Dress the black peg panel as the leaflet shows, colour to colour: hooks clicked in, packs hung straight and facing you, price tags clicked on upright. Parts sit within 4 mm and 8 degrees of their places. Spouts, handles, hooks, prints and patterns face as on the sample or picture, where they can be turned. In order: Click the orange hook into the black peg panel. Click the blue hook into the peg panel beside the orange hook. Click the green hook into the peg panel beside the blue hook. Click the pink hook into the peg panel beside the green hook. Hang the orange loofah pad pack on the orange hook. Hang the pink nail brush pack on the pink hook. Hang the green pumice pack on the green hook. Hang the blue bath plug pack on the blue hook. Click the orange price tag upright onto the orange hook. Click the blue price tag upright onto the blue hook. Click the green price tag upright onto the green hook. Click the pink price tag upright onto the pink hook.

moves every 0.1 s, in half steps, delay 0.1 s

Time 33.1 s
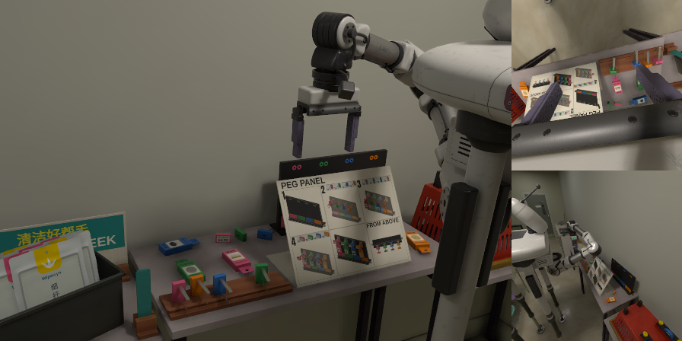C520 R534577502500600501409500458110e601549554

hold
R500496500
R500482500e500482500
R500464500e500464500
R500450500e500452500
R500446500e498450499
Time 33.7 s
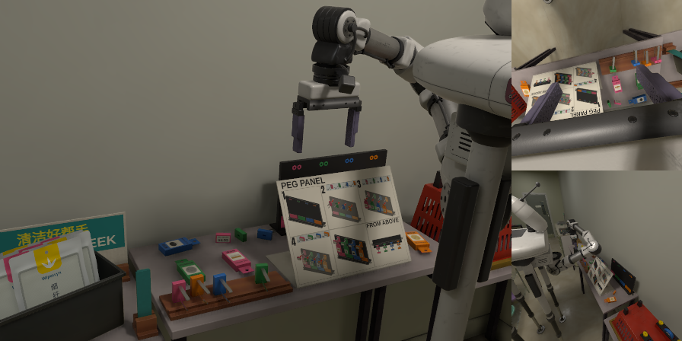C520 R534572502500600501409500458110e601543554

R500446500e498450499
R500450500e500452500
R500454500e500454500
R500460500e502456501
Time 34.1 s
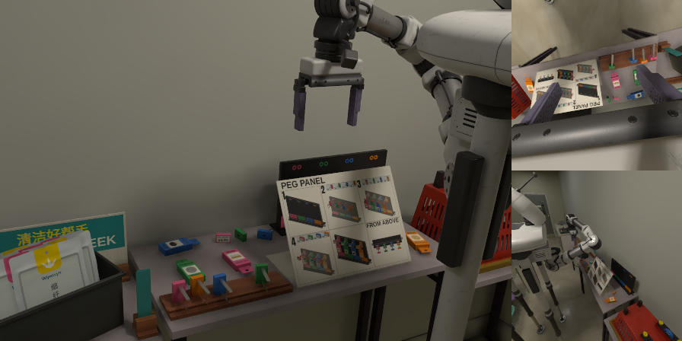C520 R534562502500600501409500458110e601533554

R500474500e502466501
hold
hold
hold
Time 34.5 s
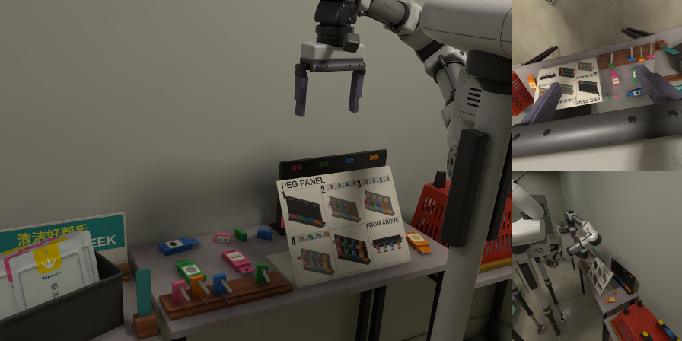C520 R534557502500600501409500458110e601529554

hold
hold
hold
R498498496499500502500
R497492490498498503500e492506504
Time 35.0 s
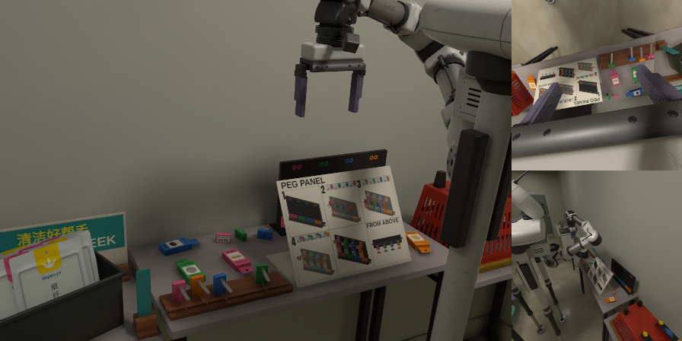C520 R534557501499600501409499458110e601529554

R496486482495498506500e484512508
R495480473493496509500e477518510
R494476465489496511500e471524511
R495468458485494513500e464528510
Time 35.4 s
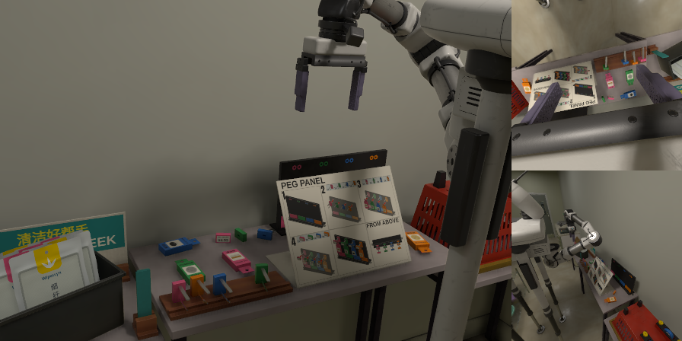C520 R533553496493600496411492456110e597533556

R496462453483494515500e456534511
R501456450479494517500e449540510
R506452447474492517500e443550511
R512444449469492517500e437550506
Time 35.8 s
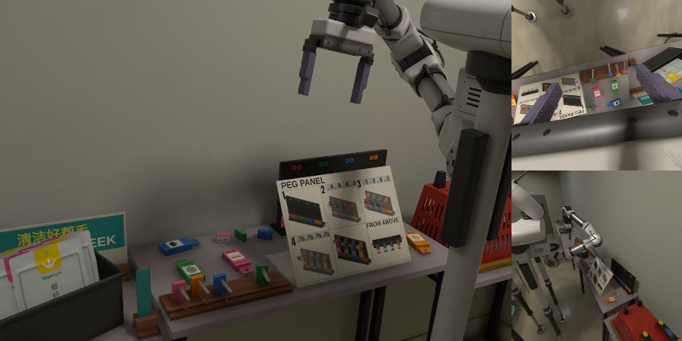C520 R533545486482597481415475454110e587540558

R518440451466492517500e428560504
R526438454460492515500e421564497
R532438462456490511500e416570490
R537436473453490509500e411578484
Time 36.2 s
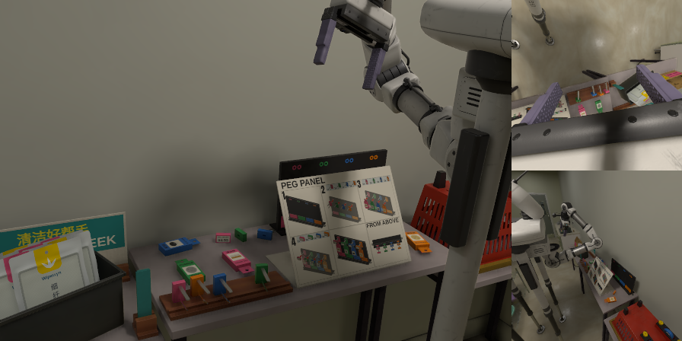C520 R539531476474583451422452460110e572553557

R540438485448490505500e409582474
R541442499444488500500e406584462
R542448515442486493500e409588454
R539456528441484487500e409592441
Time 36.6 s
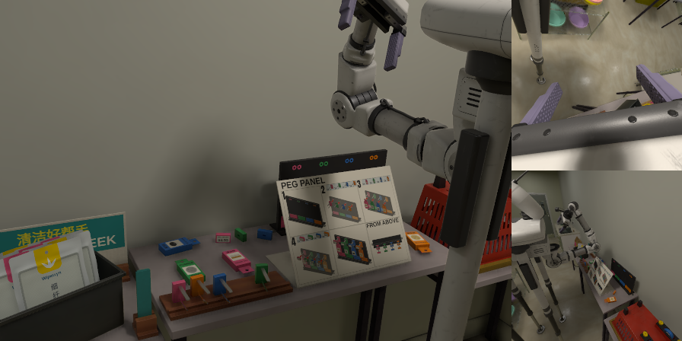C520 R547520476478562425425440473110e554570551

R534466537441482482500e412588428
R526472541444478477500e416584419
R521480542447474474500e424576412
R515482540451470475500e429562406
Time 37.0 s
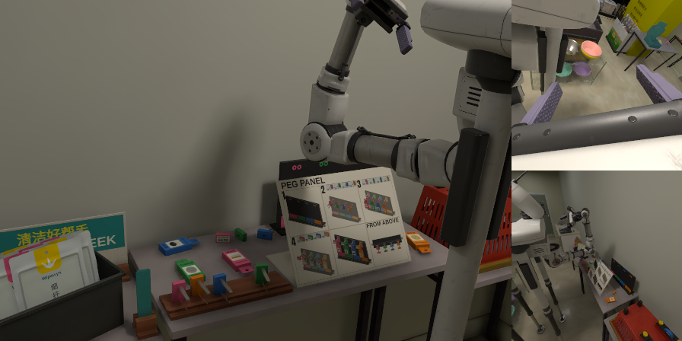C520 R553514484498529404419443485110e537587535

R512482537456466475500e432548399
R507480533460462479500e437530395
R504482531463460479500e442522389
R498484532466458478500e449516386
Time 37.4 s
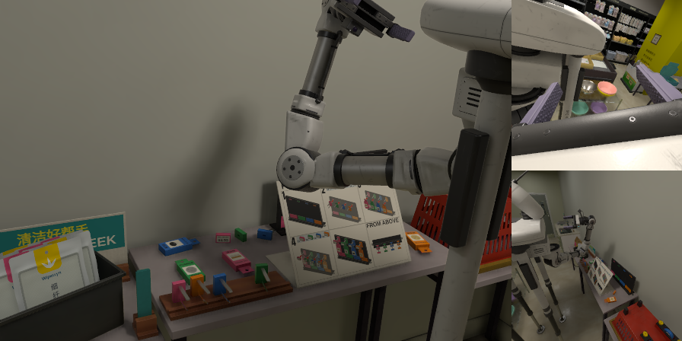C520 R555511492525498403415452479110e524595514

R494490533468454480500e458514385
R490494538471452482500e465512383
R491500544470448484500e473508385
R494506556467446490500e480504386
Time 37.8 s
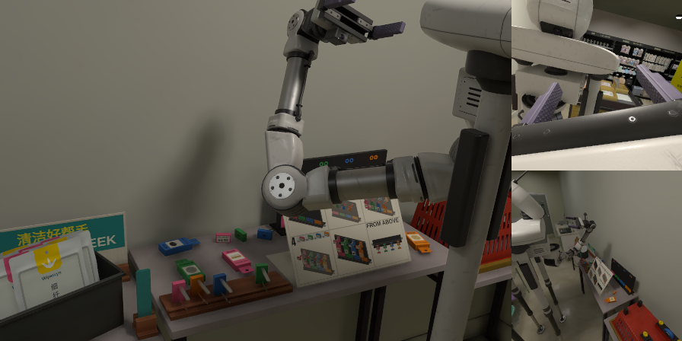C520 R553510501556470423420456459110e517597491

R499516573461442498500e486496385
R506528593454438507500e490486386
R507548615445432515500e497482391
R500574632439430523500e501476394
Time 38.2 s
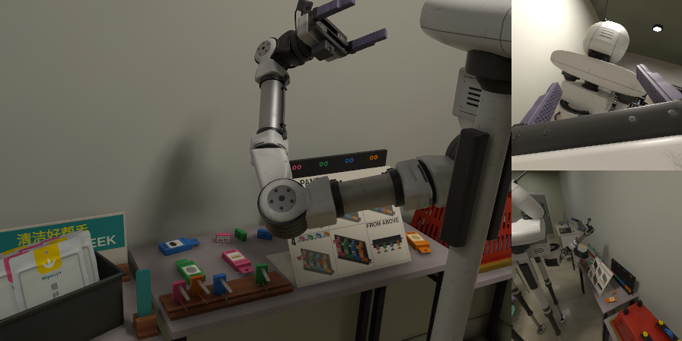C520 R553517521584455468445436446110e515596468

R487602640433430527500e506470398
R469628633431432527500e511464402
R450648616431434527500e517464404
R431660591435438528500e519464414
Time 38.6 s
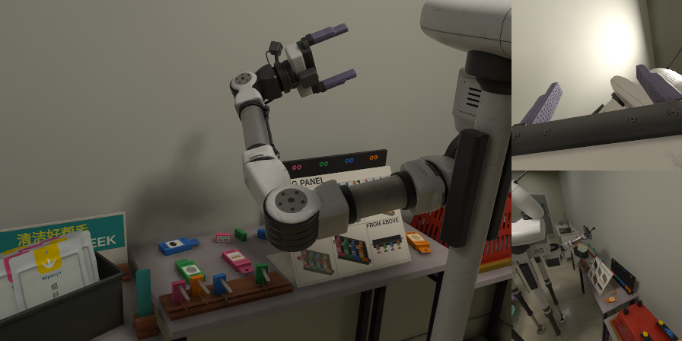C520 R547540544592468522477410463110e517590449

R419664564440442524500e523466419
R412662538446446521500
R412654515451450520500
R414642496455456518500
